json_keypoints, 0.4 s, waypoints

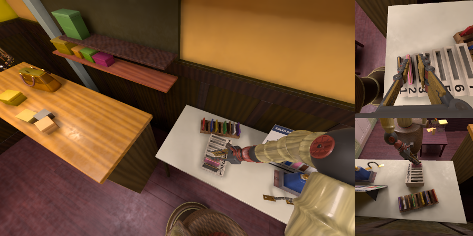R 411 272 149, -17 55 -82, 96 29 0, 23. Camera 29 244 971, 42 41 -81, 70 -72 0
{"arm": {"points": [430.9, 206.1, 247.6, 390.1, 265.3, 149.2, 431.5, 277.9, 149.1]}}

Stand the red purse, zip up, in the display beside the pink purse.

{"arm": {"points": [469.6, 281.5, 255.6, 458.7, 352.6, 157.1, 501.5, 346.1, 157.1]}}
